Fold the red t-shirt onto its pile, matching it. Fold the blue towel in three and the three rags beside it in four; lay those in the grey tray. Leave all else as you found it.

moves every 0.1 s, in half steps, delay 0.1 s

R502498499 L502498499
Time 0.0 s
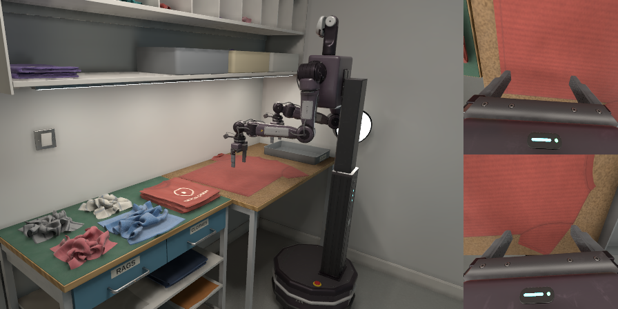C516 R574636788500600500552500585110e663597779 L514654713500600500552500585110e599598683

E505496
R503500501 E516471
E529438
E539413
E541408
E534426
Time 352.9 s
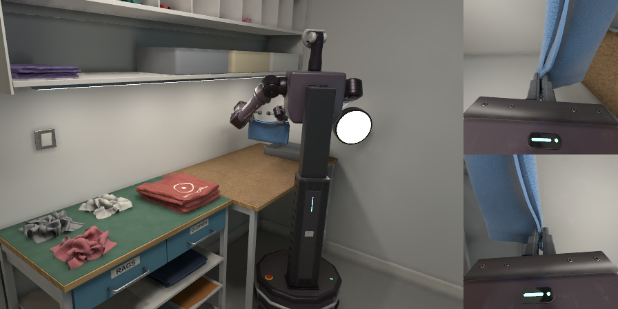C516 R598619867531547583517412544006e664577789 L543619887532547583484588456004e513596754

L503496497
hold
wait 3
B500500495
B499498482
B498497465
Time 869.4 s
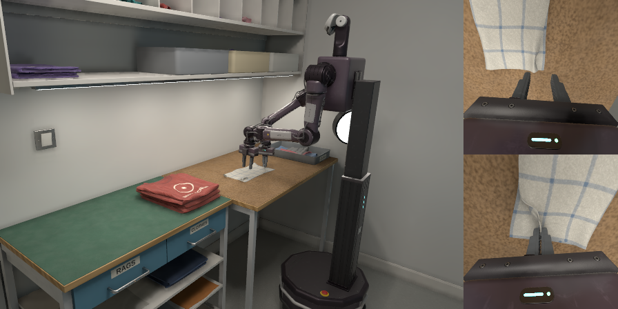C516 R559679789500600501407500538002e619565796 L527662727495600503578506438038e600599669

R498484501509508520500
R498484501509508520500
R500484500509506520500
R500486500509506520500
R499486503510506518500
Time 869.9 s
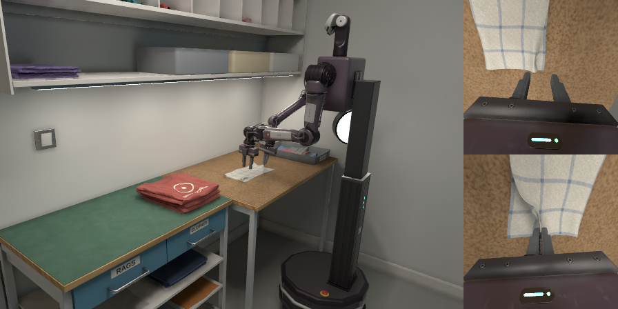C516 R558674790481598510412479543002e629563807 L527662727495600503578506438038e600599669

R499486503509506516500
R498488501507506514500
R500492500505504511500
R502494499503502508500
R502496499
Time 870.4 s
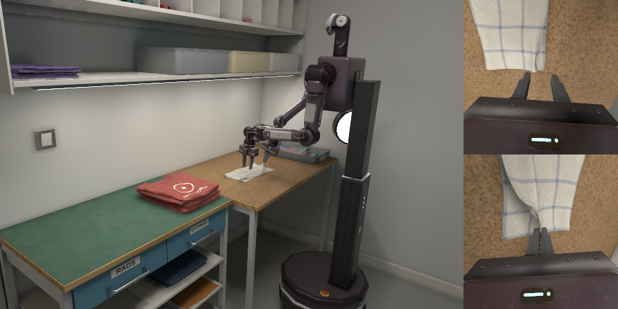C516 R558671790469593518419464546002e635563811 L527662727495600503578506438038e600599669

hold
hold
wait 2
R499498498
hold
hold
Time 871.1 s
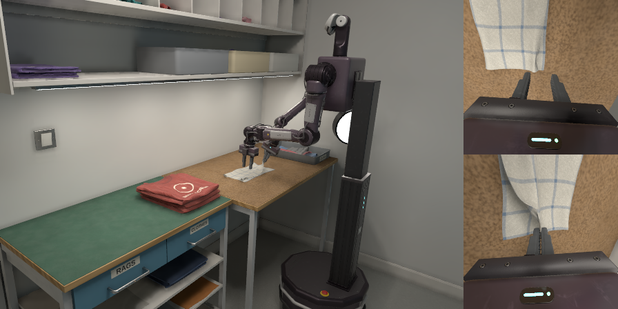C516 R558671790467593518419462546002e635563812 L527662727495600503578506438038e600599669

R512500496500500500540
R524502493500500500540
R526500492500500500540
R520496494500500500540
R513492494500500500532
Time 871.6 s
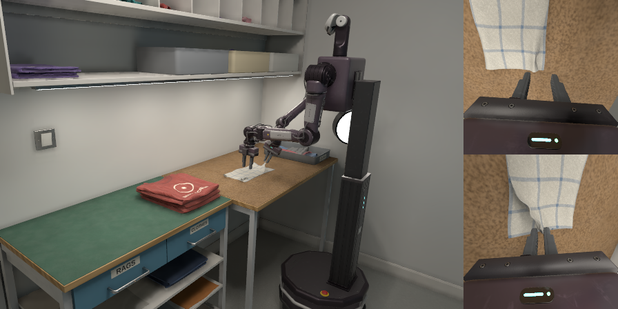C516 R561671789467593518419463546018e637563813 L527662727495600503578506438038e600599669

R507492495
R505484497
R503478498
R502474499e497488507
R502474499e496486508
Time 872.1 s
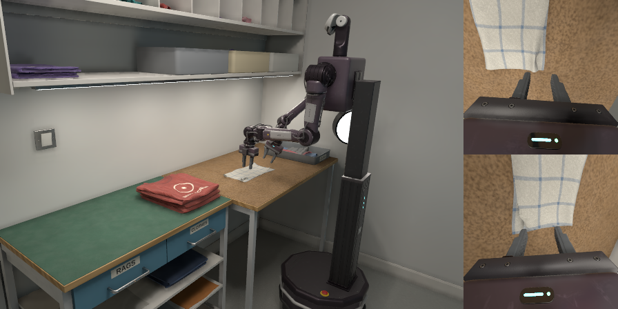C516 R563668788467593518419463546050e639562815 L527663727495600503578506438038e600599669

R503484498
R503494501
hold
hold
hold
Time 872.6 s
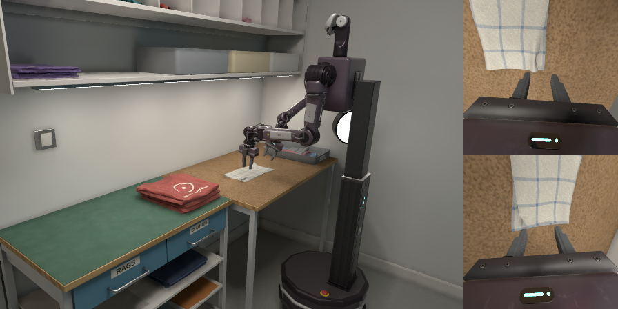C516 R563665789468593518419463546050e639560816 L527662727495600503578506438038e600599669

hold
Le489498495
hold
Le484500494
hold
Le477498499
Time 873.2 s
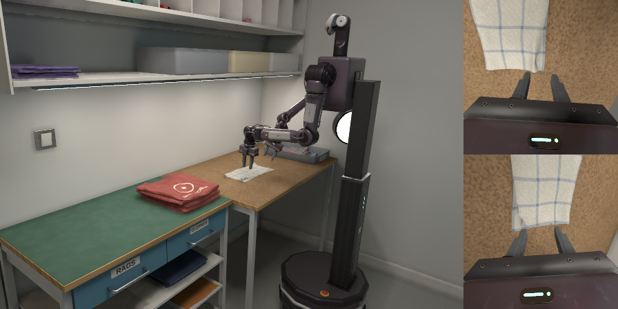C516 R563665788468593518419463546050e639560816 L527663727495600503578506438038e599599667

Le472496498
Le470496499
Le470496502
Le467496501
Le463494499
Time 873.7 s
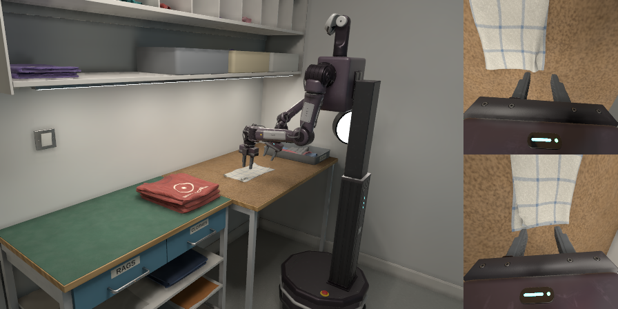C516 R563665788468593518419463546050e639560816 L527663727495600503578506438038e593598665

Le457490498
Le453488496
Le448486492
L500498500e443482488
Le441478485
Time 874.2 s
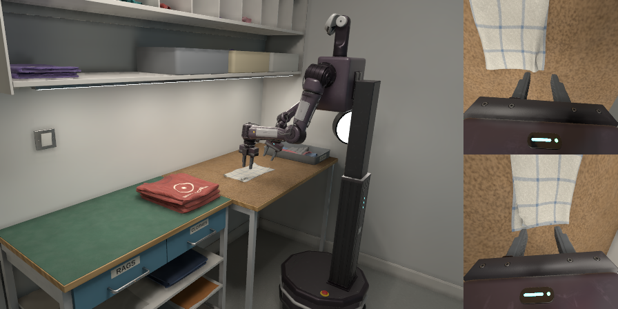C516 R563665788468593518419463546050e639560816 L527663727495600503578506438038e582596663

Le440472483
Le437468483
Le437464483
Le438462484
Le439460489
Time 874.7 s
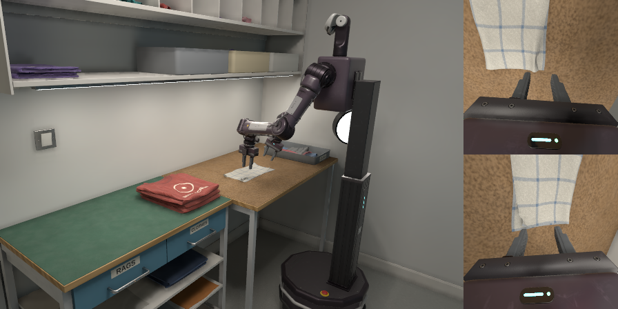C516 R563665788468593518419463546050e639560816 L526663727495600503578506438038e566588657

Le449462494
hold
L504498499
hold
hold
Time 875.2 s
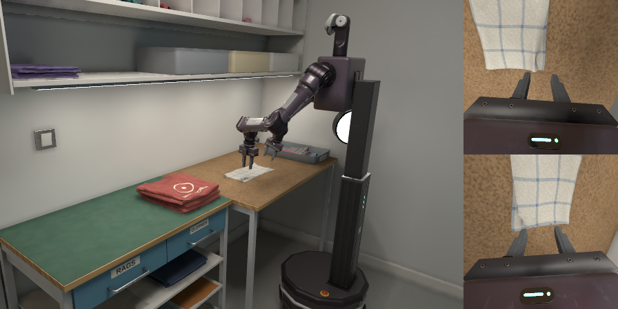C516 R563665788468593518419463546050e639560816 L527663727495600503578506438038e556581654

R502498499
R501494497500496500500 L506494501500496500500
R500488493501492497500 L511488502499490498500
R499482491498488494500 L518482505499486498500
R498476487497484492500 L522478504499482498503
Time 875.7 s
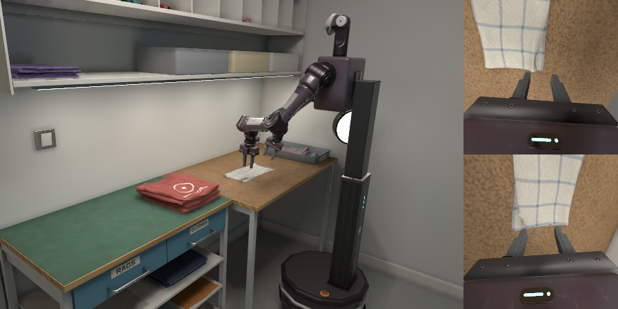C516 R563663787468593517417464542050e639559816 L528661727496600503581505442038e557582655

R497472485499482491500 L525476505499478498500e496498508
R496470483499480491500 L529472507501474497500e484490509
R496470483498478490500 L529470507501474497500e471478508
R496468483498478490500 L527472508499474498504e457464508
R497468482498480490500 L527472508499474498500e452454509
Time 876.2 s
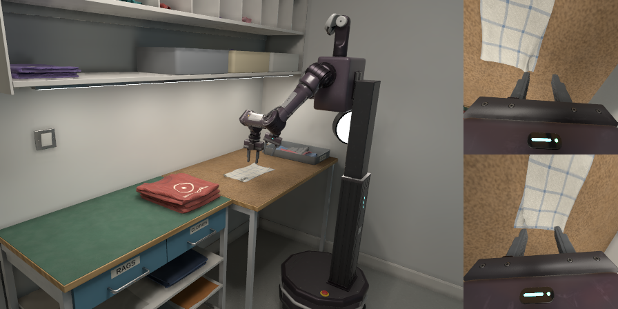C516 R561656783474596509408473527050e635555817 L535654729497600502592503462042e554580656

R497470482498480490500 L528472505498474497500e456454511
R496468483498478490500 L529472504499474496500e462458512
R497468482498478490500 L531472506499474496500e466460514
R497470485496480491500 L531472506499474498500e471462518
R498474487497478492500 L528474509499474498500e476468522
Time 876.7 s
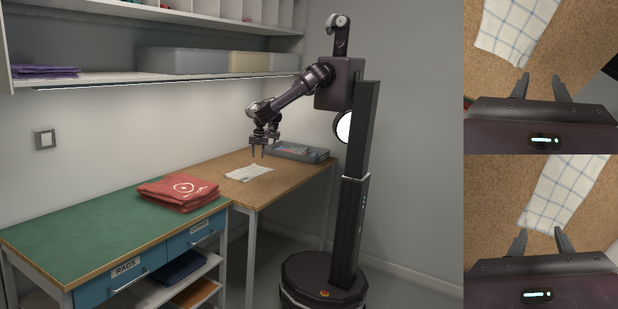C516 R560647779483598502402483508050e629550816 L542647731499600501599501486042e543568658

R498484497500476493500 L531486520499474498500e483480531
R497496507501476494500 L532496532499474498500e490490541
R495502511502476496500 L533502538500474500500e494492548
R497504509502476496497 L532502539500474500503e496492547
R497502509502478496500 L532502539500476500500e497492548
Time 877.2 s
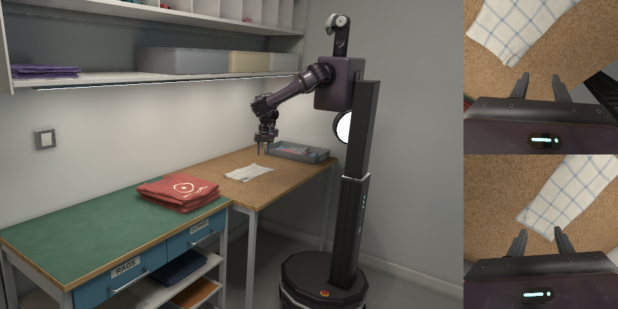C516 R558645779488599499402489485050e625547814 L551645738500600500599500511042e539563666

R498502511502476496500 L533502538500476500500e500492549
R497502509501476497500 L532502536500474500500e501490548
R497502509502476499500 L532502536500474500500e501488548
R498502508503476498500 L533502538500474500500e503488549
R497502509502478496500 L531502534500476500500e503486547
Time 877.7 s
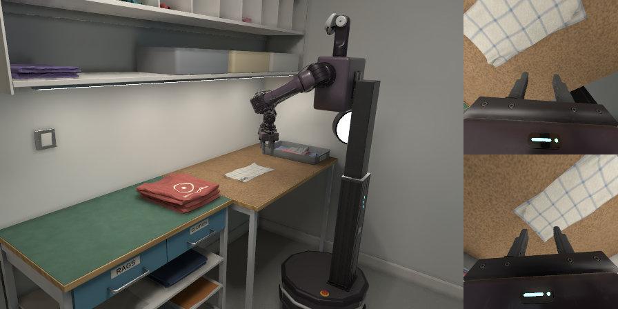C516 R557646782492600499408492463047e623545813 L559646748500600500594500534045e539560679

R499500506501486497500 L518500522500486500500e497474534
R501498502 Le488460525
Le485456520
Le486454519
Le490454521
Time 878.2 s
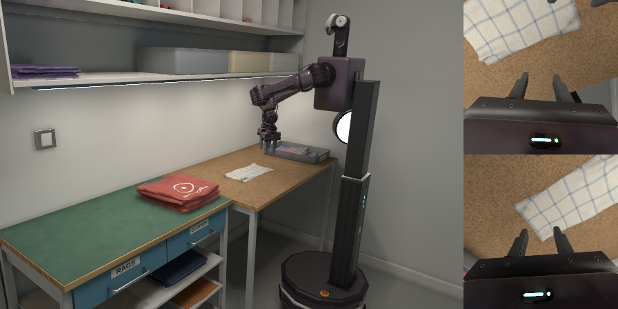C516 R556647783494600499411494455047e621544812 L562646752500600500591500542045e538552688

R502500499500498500500 L505498504500496500500e495460525
R501502504502488499500 L516500516500488500500e506482530
R498502508502480496500 L528502529500478500500e517504535
R497500509502478496500 L532502536500474500500
R497502509501476497500 L532502536500474500500
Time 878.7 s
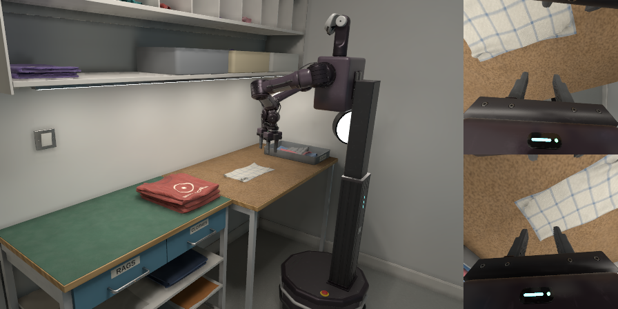C516 R556647785496600499416496446047e620543811 L566647757500600500585500553045e538545695

R497502509502476496500 L532502536501474502500
R496500508502478496500 L530502533501478502500
R498498504502486499500 L518500519500488500500e513488530
Le503464525
L501498497e499458520
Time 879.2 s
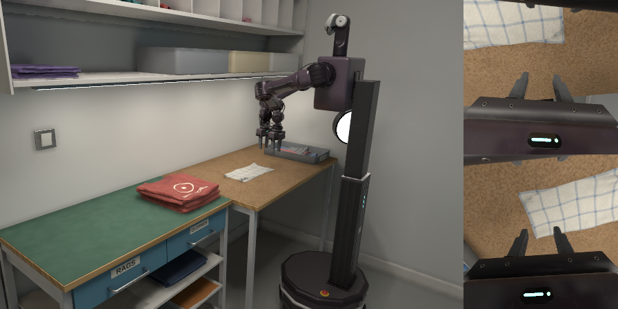C516 R554648787498600500427499432047e617542809 L572647765500600500574500567045e544548704

Le501462519
R502500499500496500500 L508498504500494500500
R499500503502488499500 L517500517500486500500
R499500506501486497500 L518502519500486500500
R499500503501490497500 L514500513500490500500
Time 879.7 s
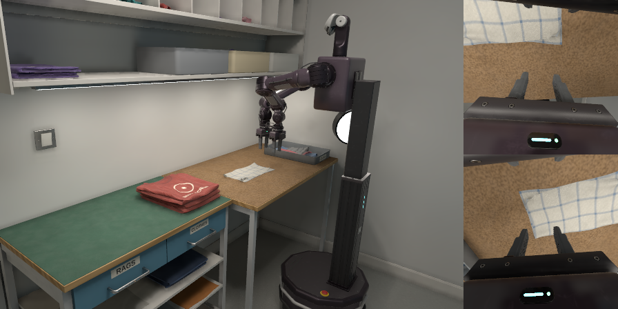C516 R554648788499600500431499428047e616541808 L575648767500600500569500572045e545541710

L506498505
hold
R502498499
hold
L502500499
hold
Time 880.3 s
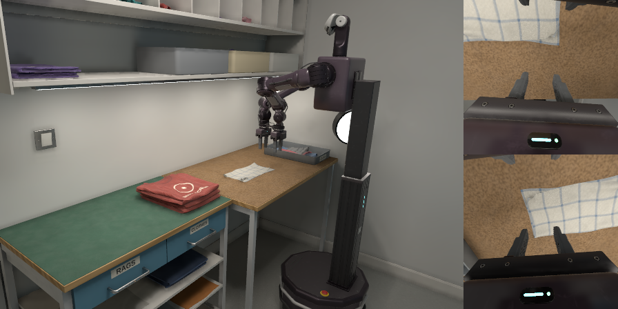C516 R554648788500600500433500426047e615541807 L576648769500600500567500574045e547543711

R502500499
R502512499e497512495 L501510497e500512500
R502528496e497530495 L501528497e500530500
R502540496e497544495 L501542497e501542502
R501548497e495548493 L502548499e503546501
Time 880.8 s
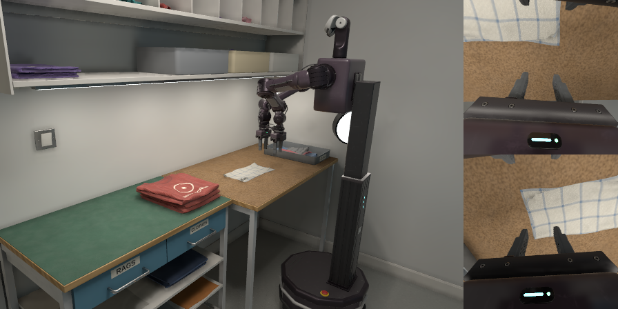C516 R554652788500600500433500426047e615544807 L576651769500600500567500574045e547546711

R502550499e495550493 L502550499e503548501
R502546499e497548495 L501546497e503546501
R502534499e499540498 L502534496e499540498
R503516498e498526501 L502516496e497526499
Le498508501
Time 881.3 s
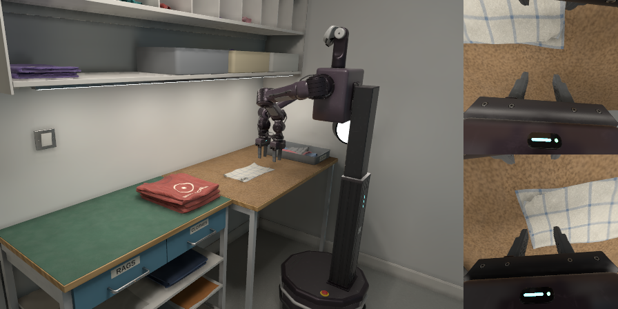C516 R554665788500600500433500426047e615557807 L576664769500600500567500574045e547558711

L502498499
R501498497
hold
hold
Le503488508
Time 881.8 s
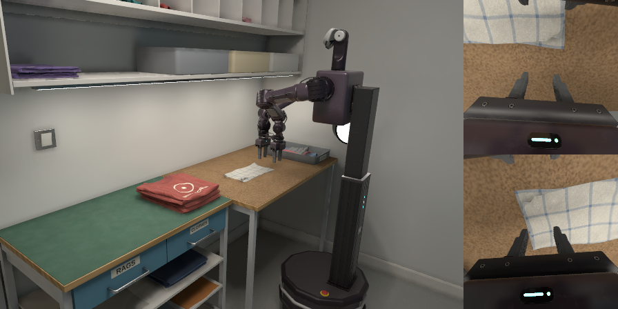C516 R554665788500600500433500426047e615558807 L576665769500600500567500574045e547559711

Le505472514
Le508466519
Le510460522
Le510468518
hold
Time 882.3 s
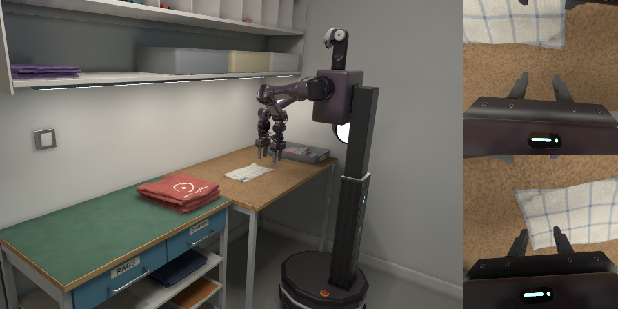C516 R554665788500600500433500426047e615558807 L576665769500600500567500574045e548552715

hold
L501500497
hold
hold
B502497502
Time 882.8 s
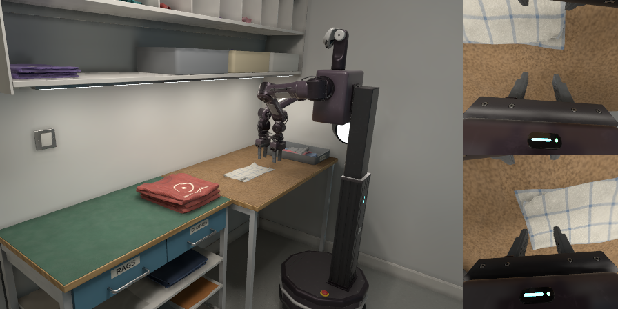C516 R554665788500600500433500426047e615557807 L576665769500600500567500574045e549550716

B509488509
B520476519
B528467527
B532462530
B531464529
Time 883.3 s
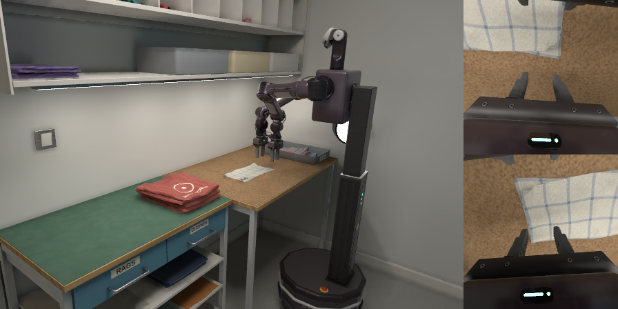C516 R549664794500600501437500422047e608558816 L571664776500600500563500578045e548550723

B524471523
B513484514
hold
hold
hold
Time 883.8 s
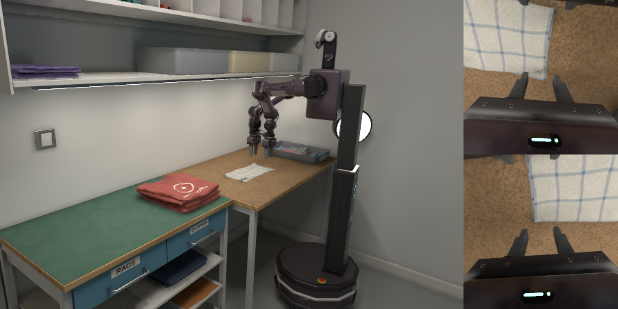C516 R540665805500600500442500418047e599557830 L564665789500600499558500582045e544550731

hold
hold
hold
hold
hold
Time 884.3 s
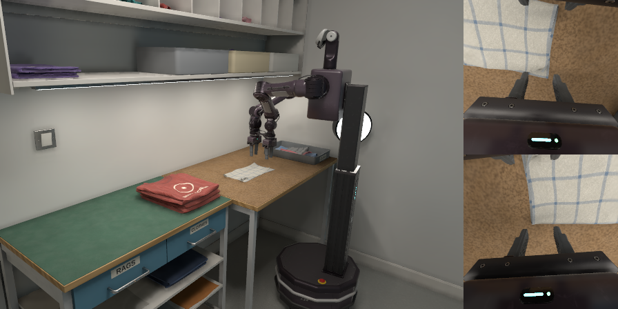C516 R541665804500600500442500418047e599558829 L565665787500600499558500582045e545550731

hold
hold
R502506499 L502506499
R503514501 L500514500e503524496
R504520503498500501500 L500520500e504536500
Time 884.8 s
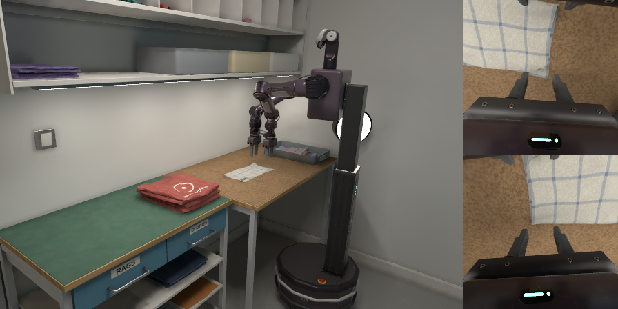C516 R541665803500600500442500418047e599558830 L565665787500600500558500582045e545550732

R504526500 L502526499499500503500e508540498
R506530499 L504532500499500503500e512548498
R505532502499500503500 L504534498e513544500
R505536502 L501536497498498501500e516536505
R504534503498498501500 L502536499
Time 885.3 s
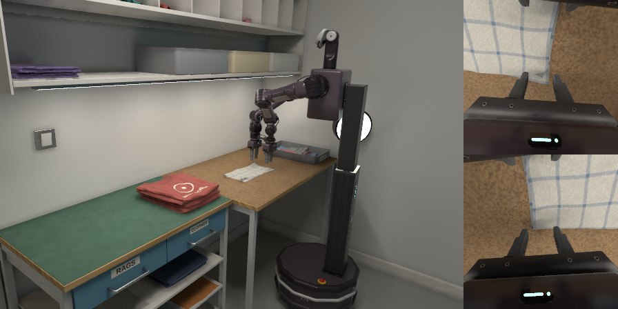C516 R542673804499600499443498418047e600562828 L565673787499600499558502582045e547561730

R504530498 L503532501499500503500
R503526501 L502526499
R504518498 L501518497
R501510497 L501510497
R501504497 L501504497
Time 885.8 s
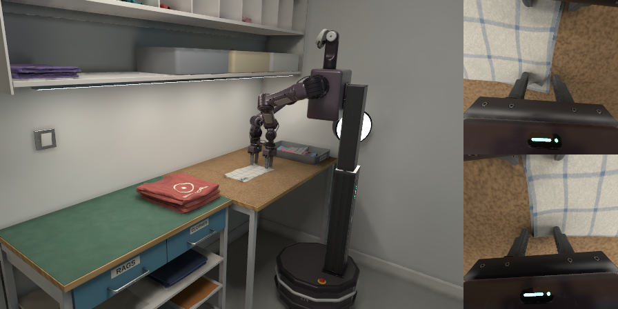C516 R542682805499600498443498418047e600567825 L565681788498600498557503582045e551567732

hold
L502500499
hold
hold
R502504499 L502506499
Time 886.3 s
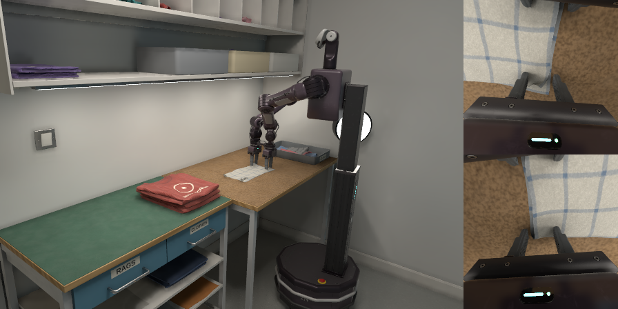C516 R542682805499600498443498418047e600568825 L565682788498600498557503582045e551568732

R503512501 L502512499
R503514501 L502514499
R503514501 L501514497
hold
R503512501 L501512497
